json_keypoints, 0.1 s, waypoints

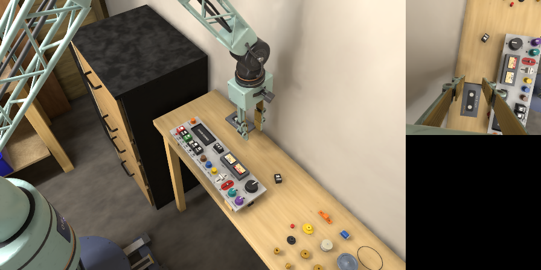R 851 -122 111, 10 -7 -99, -99 -7 -10, 55. Base. Camera 331 -625 947, 33 54 -78, 84 -55 -2
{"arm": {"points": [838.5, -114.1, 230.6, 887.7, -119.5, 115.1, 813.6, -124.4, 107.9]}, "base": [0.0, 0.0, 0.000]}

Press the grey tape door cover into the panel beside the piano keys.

{"arm": {"points": [854.9, -102.8, 222.6, 896.3, -93.5, 105.7, 842.7, -131.0, 102.1]}, "base": [0.1, 0.0, 0.000]}
